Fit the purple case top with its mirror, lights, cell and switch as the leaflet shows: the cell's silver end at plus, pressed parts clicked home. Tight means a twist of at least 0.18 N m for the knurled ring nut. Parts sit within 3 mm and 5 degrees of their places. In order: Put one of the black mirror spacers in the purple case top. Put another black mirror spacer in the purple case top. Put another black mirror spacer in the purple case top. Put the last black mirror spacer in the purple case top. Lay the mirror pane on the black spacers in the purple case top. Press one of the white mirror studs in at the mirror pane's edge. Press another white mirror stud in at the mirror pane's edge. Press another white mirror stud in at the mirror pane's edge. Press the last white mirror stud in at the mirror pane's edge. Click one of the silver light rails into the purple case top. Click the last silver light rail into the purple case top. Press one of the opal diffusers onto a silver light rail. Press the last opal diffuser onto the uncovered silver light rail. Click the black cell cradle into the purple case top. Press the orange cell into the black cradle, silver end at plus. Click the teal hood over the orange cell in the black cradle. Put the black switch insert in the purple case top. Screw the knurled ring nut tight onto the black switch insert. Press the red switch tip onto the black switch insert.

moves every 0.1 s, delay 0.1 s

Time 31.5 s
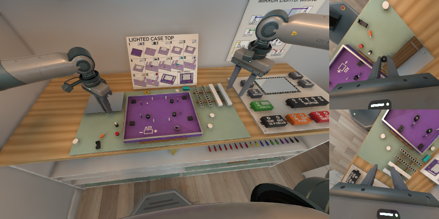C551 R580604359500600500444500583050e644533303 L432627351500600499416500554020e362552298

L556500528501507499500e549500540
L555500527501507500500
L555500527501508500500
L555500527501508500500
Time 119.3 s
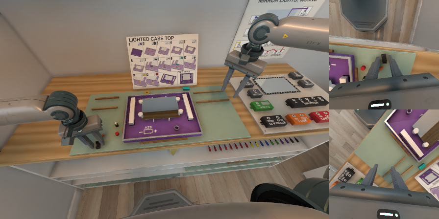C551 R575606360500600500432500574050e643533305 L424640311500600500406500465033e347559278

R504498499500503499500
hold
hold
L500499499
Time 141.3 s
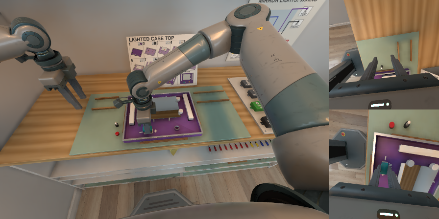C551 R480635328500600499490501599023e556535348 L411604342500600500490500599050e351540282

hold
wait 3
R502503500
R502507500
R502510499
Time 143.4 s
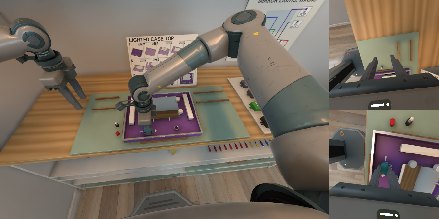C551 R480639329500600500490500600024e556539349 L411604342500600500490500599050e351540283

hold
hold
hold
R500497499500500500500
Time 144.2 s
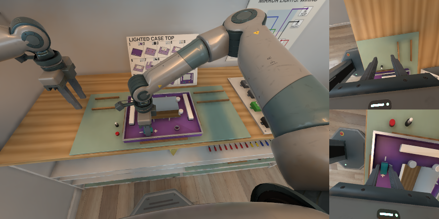C551 R480639328500600500490500600034e556538348 L411604342500600500490500599050e351540282

R501497499
R501486499
R502472499e504480497 L503500499500500500478
R508461501e512471495 L513508497
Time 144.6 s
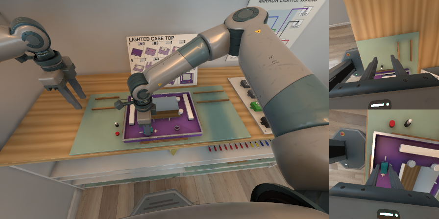C551 R480637328500600500490500600034e556537348 L411604342500600500490500599050e351540282

R517457504500500500516 L525517495
R534464509 L538528493
R550475515 L547535492
R560484517 L553539491
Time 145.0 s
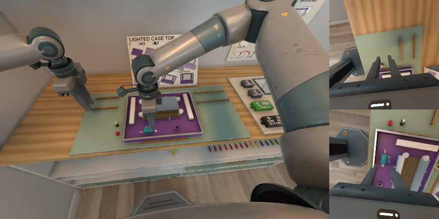C551 R488622330500600500490500600050e565527346 L421611341500600500490500599028e354542286

R563487519e566495486 L552541491
R563488518e565495482 L543543492
R562488518 L530545493
R562488517 L517540495
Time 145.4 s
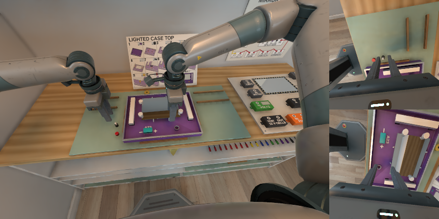C551 R510617337500600500490500599050e588524341 L437627338500600500490500599028e362550297

R562487517 L507531498e507516506
R562487518 L502518499e501508501
R563488518
R563488519 L500501499
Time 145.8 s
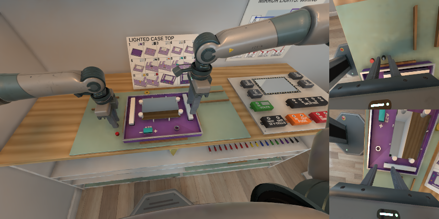C551 R533614344500600499490501599050e612525331 L440638337500600500490500599028e365557300

R562487519e548505464
R562487518e541506465
R561487518e537507466
R562488518e534509467
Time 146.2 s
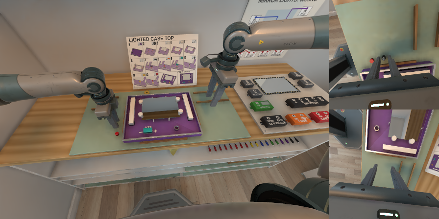C551 R555609351499600499490501599050e630527318 L440638337500600500490500599028e364557300

R560488518e529510470
R552489515e523509475
R540491512501500499500e515505482
R523494507
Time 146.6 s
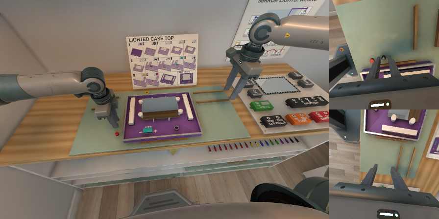C551 R576605357499600499490501599050e642531305 L440638337500600500490500599028e364557300

hold
hold
hold
hold
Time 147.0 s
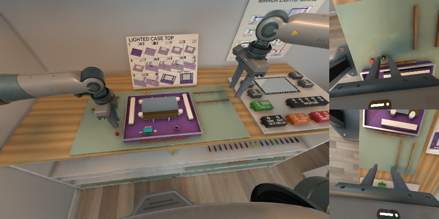C551 R580604359500600500490500599050e644531302 L440638337500600500490500599028e364557300

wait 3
L498499499
R498499499
hold
hold
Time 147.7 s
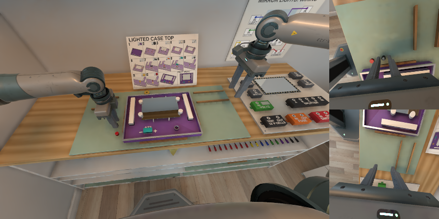C551 R580604359500600500490500600050e644531303 L439638337500600500490500599028e364557300

hold
L499500498
L499500497500500500472
hold
hold
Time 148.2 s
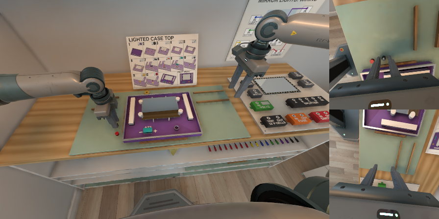C551 R580604359500600500490500600050e644531303 L439638337500600500490500599027e364557300

L500499499
L500497499
L500486499
L502473499
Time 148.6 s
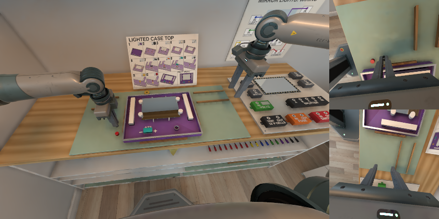C551 R580604359500600500490500600050e644531303 L439637337500600500490500599008e364557300

L511464498
L523464497
L541475496
L555488496e542491535
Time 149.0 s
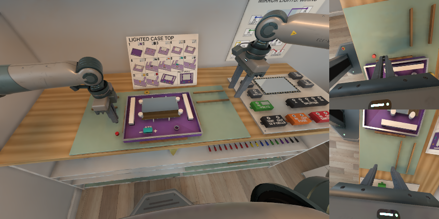C551 R580604359500600500490500600050e644531303 L443627337500600500490500599008e366551302

L563497495
R500499499 L565500495
L565501494
L565500494
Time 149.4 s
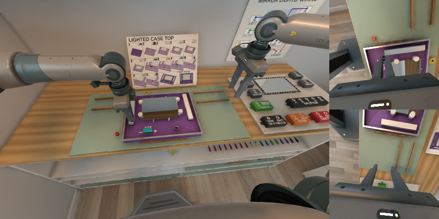C551 R580605359500600500490500600050e644531303 L464624335499600500490500599008e382549315

L565500494
L565500494e561500524
L565500494
L564500494
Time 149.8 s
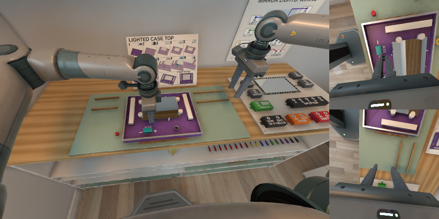C551 R580604359500600500490500600050e644531303 L488625333499600500490500599008e404550325

L559503495
L550507495
L533513497
L517518498
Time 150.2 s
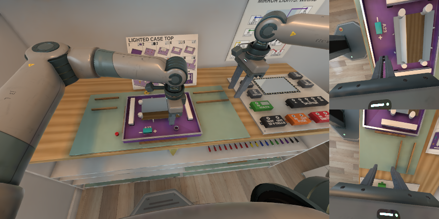C551 R579605359500600500490500600050e643531303 L507626332499600500490500599008e425551330

L505514498
hold
hold
hold
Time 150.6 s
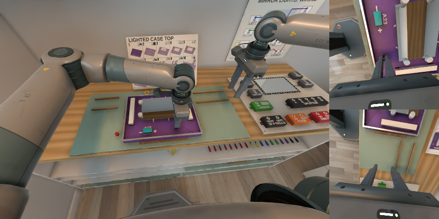C551 R579605359500600500490500600050e643531303 L514631331500600500490500599008e430555331

hold
hold
hold
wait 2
L499503499
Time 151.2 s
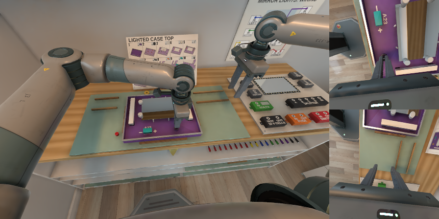C551 R579605359500600500490500600050e643531303 L514631331500600500490500599008e430555331

L499506499
L499509499
L499509499
L499509499
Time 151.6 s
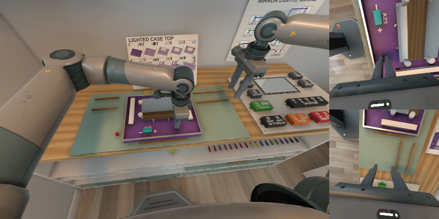C551 R579605359500600500490500600050e643531303 L514634331500600500490500599008e430556331

L499508499
L499506499
hold
hold
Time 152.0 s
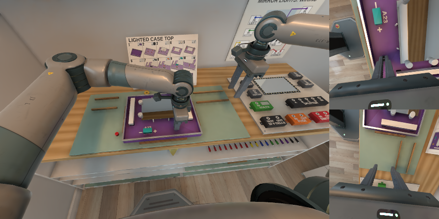C551 R579605359500600500490500600050e643531303 L514637331500600500490500599008e430559331

L500500499500501500511
hold
L499500499500500500500
hold
L499497498
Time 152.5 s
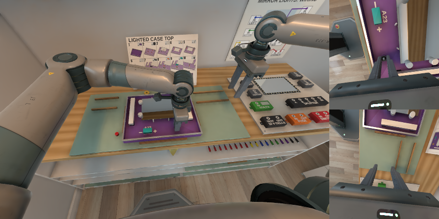C551 R579605359500600500490500600050e643531303 L514637331500600500490500600019e430559330

L499487499
L498476502500498500531
L491471513500491500500
L482473526500481500500e484482499
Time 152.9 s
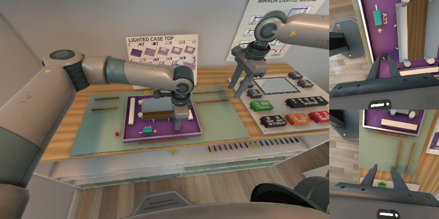C551 R579605359500600500490500600050e643531303 L514633332500600500489500599026e429557331

L473483539500472500500e477488497
L468492547500467500500e477495497
L466498550500465500500e478500496
L465500551500464500500
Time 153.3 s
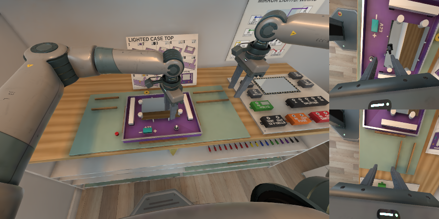C551 R579604359500600500490500600050e643531303 L504626346500600500455500590050e422551330

L465500551501463500500
L465500551501463500500
L465500551501464500500
L465500551501464500500
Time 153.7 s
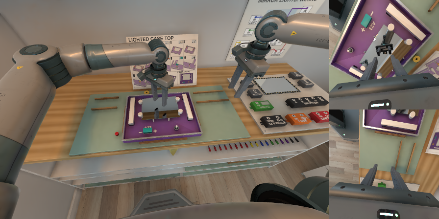C551 R579604359500600500490500600050e644531303 L492626365500600499420501560050e416552329

L465500551501463501500e503500501
L466500551501464501500e507500501
L467503550501465501500e512502502
L469508546501467500500
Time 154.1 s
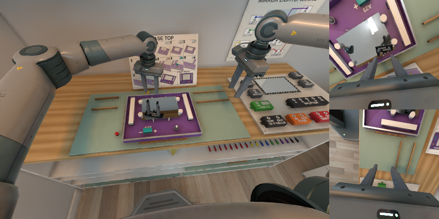C551 R580604358500600500490500600050e644531303 L480627384500600499402500518050e415553328

L477522533501476500500
L487534518502487500500
L495536506502495501500
L499528501
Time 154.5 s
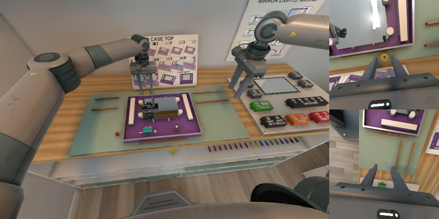C551 R580605358500600500490500600050e644531302 L472636395500600499400500491050e420558329

L500516500
hold
hold
hold
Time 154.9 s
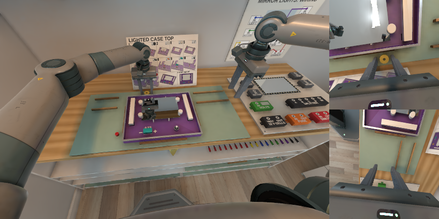C551 R580605358500600500490500600050e644531302 L472642396500600500400500490050e421563329

hold
L499499497
L499498496500500500460
L499498497500500500460
L499499498500500500460
L499499499500500499490
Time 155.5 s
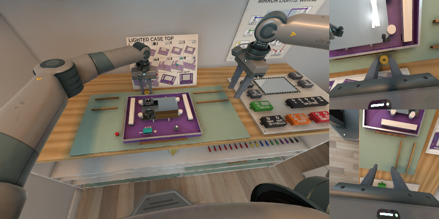C551 R580605358500600500490500600050e644531303 L472642395499600500400500490033e420563329

L499497498500500499490
L499486499500500500490
L500472498e502483502
L503460493500498500500e499476502
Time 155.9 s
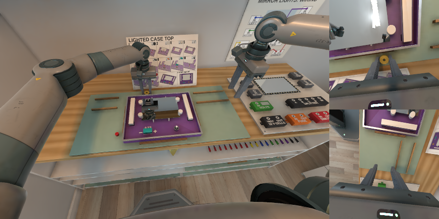C551 R580605358500600500490500600050e644531302 L472641395500600500400500490033e419562329

Re498500502 L508457485500497500500e495475500
L518469469500493500500e492482499
L527484456499490500500e492491498
L533495447499488500500e495497499
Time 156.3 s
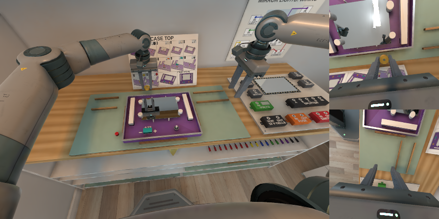C551 R580604358500600500490500600050e644531302 L475627391500600501401500486033e416553329

L535499444499487499500e499500500
L536500443499487499500e503501501
L536501443499487499500e509501502
L536501443499487500500
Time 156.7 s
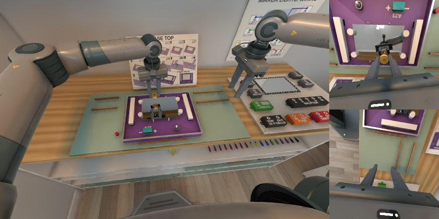C551 R580604358500600500490500600050e644531302 L488626372500600501404500471033e414551328

L536501443499487500500
L536500443499487500500
L536500443499487499500
L535500445499488499500e526502505
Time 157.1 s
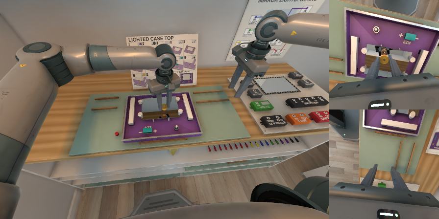C551 R580604359500600500490500600050e644531303 L499626354499600501409500457033e419551329

L532502449499489500500e527502504
L523508462500492500500e522504503
L514513477500495500500
L505511490
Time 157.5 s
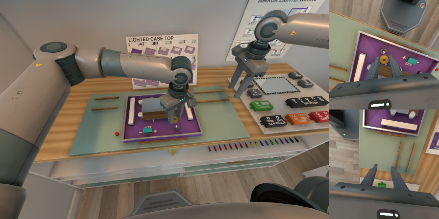C551 R579604359500600500490500600050e643531303 L512628334499600500417500444033e428551331

L501505496499499499500
hold
hold
hold
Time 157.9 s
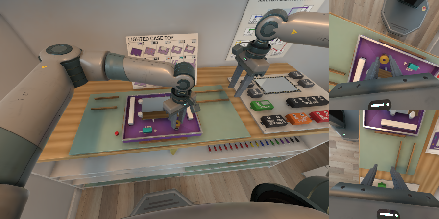C551 R579604359500600500490500600050e643530303 L514630331500600500419500442033e430553331

hold
L499499499
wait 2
L499503498
L499508497
L499512497
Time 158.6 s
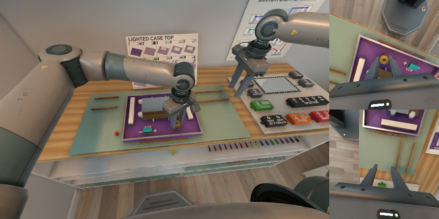C551 R579604359500600500490500600050e643530303 L514631331500600500419500442033e430553331

L499513498
L499513499
L499511499
L500507499
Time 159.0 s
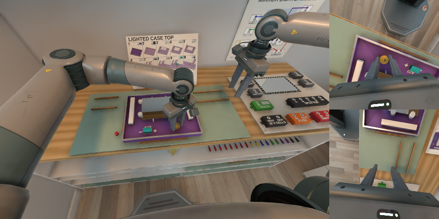C551 R579604359500600500490500600050e643530303 L514635331500600500419500442033e430557331

L499503499
hold
hold
L499501499501523500500
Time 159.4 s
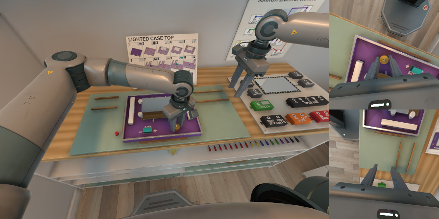C551 R579604359500600500490500600050e643530303 L514637331500600500419500442033e430558331

L499501499501546500500
L499501499500561500500e502496500
Re499500502 L498501499500565500500
L498501499500566500500
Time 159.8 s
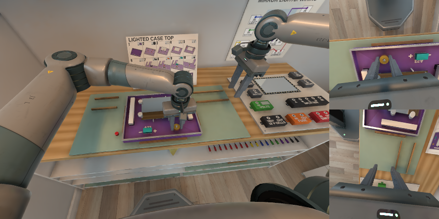C551 R579605359500600500490500599050e643531303 L514638331500600500400500492033e430558331

L498501499500566500500e501496500
Re500503501 L498501499500566500500
L498501499500566500500
L498501499500566500500e501498500
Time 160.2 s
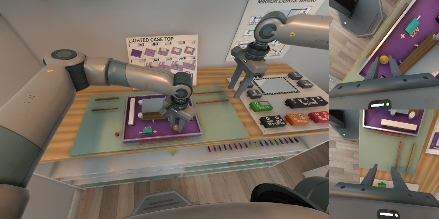C551 R579605359500600500490500599050e643531303 L514639331500600500420500560033e430556331

Re499500501 L498501500500566500500
L498501500501566500500e502494501
Re499503501 L498501500501566500500
L498501500501566500500
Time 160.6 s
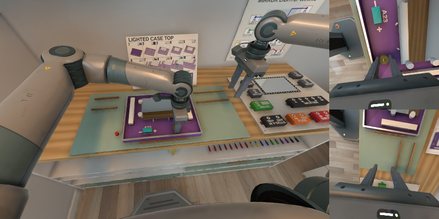C551 R579604359500600500490500600050e643530303 L514637331501600500501500600033e430553331

L498501500500566501500
L499501500501566500500
L499501500501566500500
L499501500500566500500
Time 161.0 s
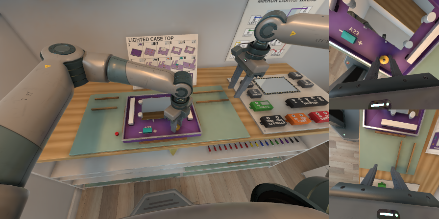C551 R579605359500600500490500600050e643531303 L514638331500600500574500567033e430553331

L499501500500566500500
L499501500500566500500e503498501
L499501499501566500500
L499501499501566500500
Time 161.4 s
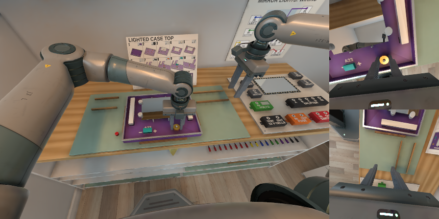C551 R579604359500600500490500600050e643531303 L514638332500600499600500491032e431552331

L499501499500566500500
L499501499500566500500
L499501499500565500500e502498500
L499501499500564500500
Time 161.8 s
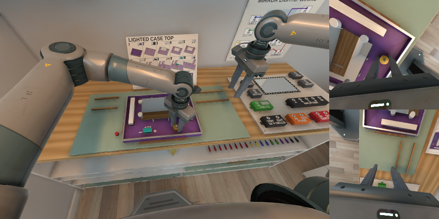C551 R579604359500600500490500600050e643531303 L514638331500600500560500420032e431552331

L499501499500547500500
L499500499500525500500
hold
L499500499500502500500
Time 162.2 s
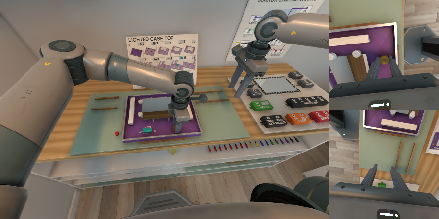C551 R579604359500600500490500600050e643531303 L514638331500600500514500401032e432550331

hold
hold
L499501499500500500510
hold
L499500499500498500500
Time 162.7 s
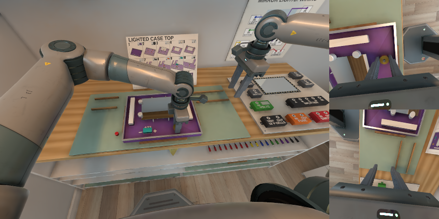C551 R579604359500600500490500600050e643531303 L514638331500600500512500401043e432551331

L499498499500481500500
L498498499500459500500
L498498499500442500500e499502500
L498499499501435500500
